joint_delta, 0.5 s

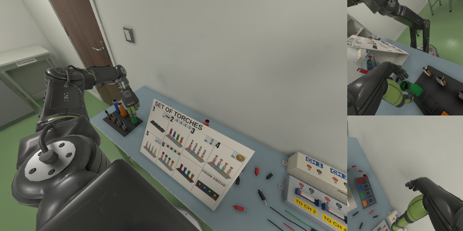R joints 112 32 -59 83 -91 101 -156, 489 -129 531, -1 -1 -100, 86 50 -1, 96, tips 15 -12 123, 21 106 124, 4 106 125, -13 107 122, -28 104 102. L joints 89 74 -117 53 132 -95 -138, 337 559 100, 0 0 -100, 35 94 0, 42, tips 15 -18 125, 24 -75 125, 6 -75 125, -10 -40 66, -22 -39 60. Torso joints 474. Base. Head 38 47. Camera 86 52 622, 54 42 -73, 62 -79 0

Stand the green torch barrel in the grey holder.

L488497501496505509493497t500497500i500502500m500503500r500500500l501499499 B500500500
